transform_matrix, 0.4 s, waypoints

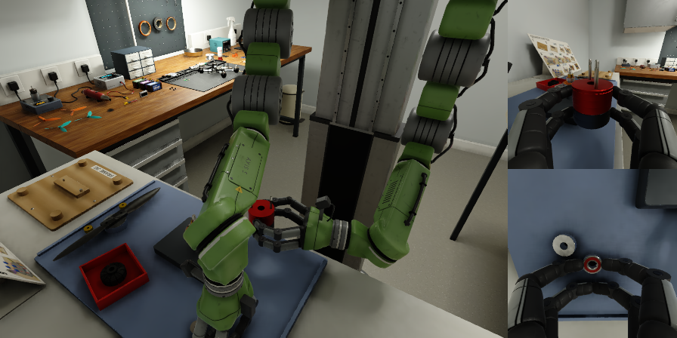R 577 18 7, 0 0 -100, -100 -2 0, 21, tips 19 -18 130, 18 19 130, -18 6 130, -18 -6 130. L 369 -42 90, 29 -96 0, -96 -29 0, 50, tips 19 32 146, 18 -34 146, -18 -34 146, -18 33 145. Base. Camera 784 212 549, -69 -46 -56, -56 83 0
right matrix: 0.021 -1.000 0.001 0.577 -1.000 -0.021 -0.002 0.018 0.002 -0.001 -1.000 0.007; gripper: 0.021; thumb: 0.019 -0.018 0.130; index: 0.018 0.019 0.130; middle: -0.018 0.006 0.130; ring: -0.018 -0.006 0.130
left matrix: 0.000 -0.956 0.292 0.369 -0.001 -0.292 -0.956 -0.042 1.000 0.000 -0.001 0.090; gripper: 0.050; thumb: 0.019 0.032 0.146; index: 0.018 -0.034 0.146; middle: -0.018 -0.034 0.146; ring: -0.018 0.033 0.145
base: 0.000 0.000 0.000

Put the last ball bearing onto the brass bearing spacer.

right matrix: 0.021 -1.000 -0.001 0.576 -1.000 -0.021 -0.001 0.018 0.001 0.001 -1.000 0.024; gripper: 0.006; thumb: 0.019 -0.014 0.129; index: 0.018 0.013 0.128; middle: -0.018 0.002 0.128; ring: -0.018 -0.002 0.128
left gripper: 0.035; thumb: 0.018 -0.009 0.126; index: 0.018 0.022 0.115; middle: -0.018 0.022 0.116; ring: -0.018 -0.022 0.114
